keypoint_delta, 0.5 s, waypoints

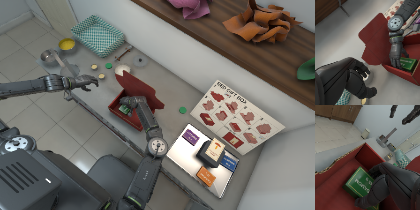R -126 943 398, 0 100 0, -84 0 55, 64, tips 13 2 104, 17 79 105, 3 79 105, -10 79 102, -23 75 91. L -302 778 442, 21 96 16, -78 26 -57, 36, tips 13 -15 104, 18 -63 105, 3 -64 106, -10 -64 102, -23 -66 92. Base. Camera 967, 8 91 41, 100 -8 0

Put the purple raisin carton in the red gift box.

R500498500513500492488500508t500492500i500507500m500507500r500506500l500509496 L500500500496501498503499503t500500501i500500500m500500500r500500500l500500500 B500500500
